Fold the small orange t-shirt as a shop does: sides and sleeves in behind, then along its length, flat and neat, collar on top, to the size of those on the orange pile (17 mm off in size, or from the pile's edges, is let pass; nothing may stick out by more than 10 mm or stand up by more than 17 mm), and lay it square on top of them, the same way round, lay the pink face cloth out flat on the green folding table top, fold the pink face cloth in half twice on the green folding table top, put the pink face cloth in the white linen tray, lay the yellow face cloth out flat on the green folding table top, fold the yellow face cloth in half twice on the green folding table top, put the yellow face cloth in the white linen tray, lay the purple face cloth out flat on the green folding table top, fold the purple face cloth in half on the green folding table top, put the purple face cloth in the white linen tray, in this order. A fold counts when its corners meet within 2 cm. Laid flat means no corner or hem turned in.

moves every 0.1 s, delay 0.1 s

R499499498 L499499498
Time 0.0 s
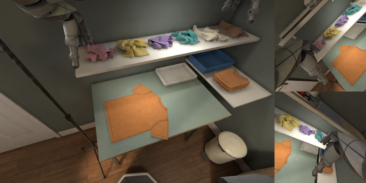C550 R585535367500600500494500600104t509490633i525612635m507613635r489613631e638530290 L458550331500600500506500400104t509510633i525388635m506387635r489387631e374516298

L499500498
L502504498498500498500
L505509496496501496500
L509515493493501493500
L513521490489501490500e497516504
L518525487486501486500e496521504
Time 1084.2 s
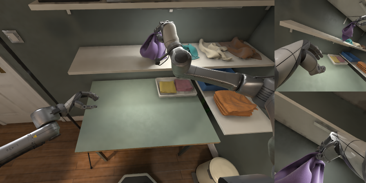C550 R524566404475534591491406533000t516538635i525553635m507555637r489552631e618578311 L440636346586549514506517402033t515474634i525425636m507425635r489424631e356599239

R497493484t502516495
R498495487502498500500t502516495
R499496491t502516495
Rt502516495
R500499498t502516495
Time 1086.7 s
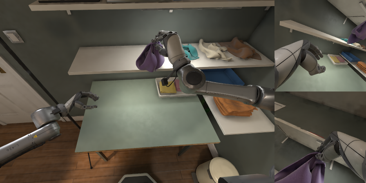C550 R519564373457528586488404525000t516538635i525553635m507555637r489552631e627580301 L440636346586549514506517402033t515474634i525425636m507425635r489424631e356599239

R495505477499495499500t502516495e505500494
R495507478499494499500t502516495e505499494
R495509478499495500500t502516495e504503494
R495510479499495499500t502516495e503503494
R495509481498495499500t502516495e504503494
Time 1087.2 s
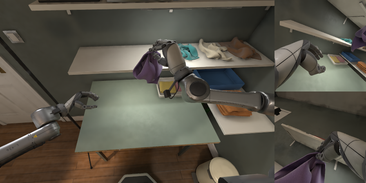C550 R515568361450529582485404525000t516538635i525553635m507555637r489552631e630581297 L440636346586549514506517402033t515474634i525425636m507425635r489424631e356599240

R495510482498495499500t502516495e503503495
R495513483498495498500t502516495e503502495
R495514485497495498500t502516495
R495513487497495498500t502516495
R496511489498496498500t502516495
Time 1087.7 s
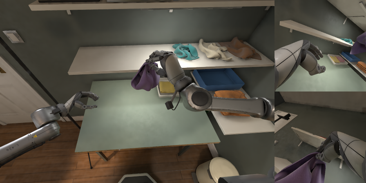C550 R512574353445534576480406527000t516538635i525553635m507554637r489552631e631583294 L440636346586549514506517402033t515474634i525425636m507425635r489424631e356599240

R498509492498497499500t502516495
R499505495t502516495
R500502497t502516495
R500500498t502516495
Rt502516495
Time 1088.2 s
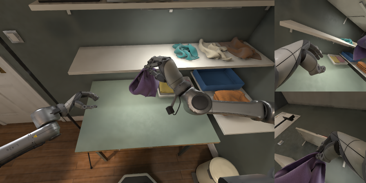C550 R511579350442537573477407529000t516538635i525553635m507554637r489552631e632584293 L440636346586549514506517402033t515474634i525425636m507425635r489424631e356599240

Rt502516495
Rt502516495
Rt502516495
Rt502516495
Rt502516495
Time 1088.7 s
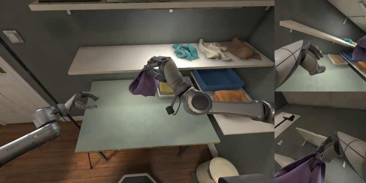C550 R511579350442537573477407529000t516538635i525553635m507554637r489552631e632584293 L440636346586549514506517402033t515474634i525425636m507425635r489424631e356599240

Rt502516495
Rt502516495
Rt502516495
Rt502516495
Rt502516495
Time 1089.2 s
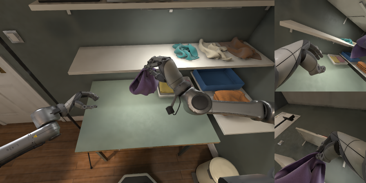C550 R511579350442537573477407529000t516538635i525553635m507554637r489552631e632584293 L440636346586549514506517402033t515474634i525425636m507425635r489424631e356599240

Rt502516495
Rt502516495
Rt502516495
Rt502516495
Rt502516495
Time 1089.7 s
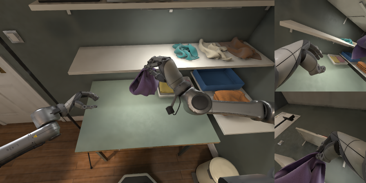C550 R511579350442537573477407529000t516538635i525553635m507554637r489552631e632584293 L440636346586549514506517402033t515474634i525425636m507425635r489424631e356599240

Rt502516495
Rt502516495
Rt502516495
Rt502516495
Rt502516495
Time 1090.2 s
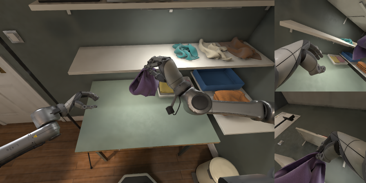C550 R511579350442537573477407529000t516538635i525553635m507554637r489552631e632584293 L440636346586549514506517402033t515474634i525425636m507425635r489424631e356599240

Rt502516495
Rt502516495
Rt502516495
Rt502516495
Rt502516495
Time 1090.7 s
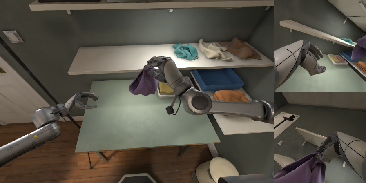C550 R511579350442537573477407529000t516538635i525553635m507554637r489552631e632584293 L440636346586549514506517402033t515474634i525425636m507425635r489424631e356599240

Rt502516495
Rt502516495
R501501500500500499500t502516495
R501506502t502516495
R502513505499500499500t502516495e499502500
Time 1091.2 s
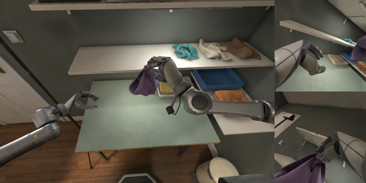C550 R511579350442538573476407529000t516538635i525553635m507554637r489552631e632584293 L440636346586549514506517402033t515474634i525425636m507425635r489424631e356599240

R503520509498501499500t502516495e499504499
R504525511498501499500t502516495e498507498
R504527510499501499500t502516495e498510497
R504527510499501499500t502516495e497511497
R504527509498501498500t502516495e497508498
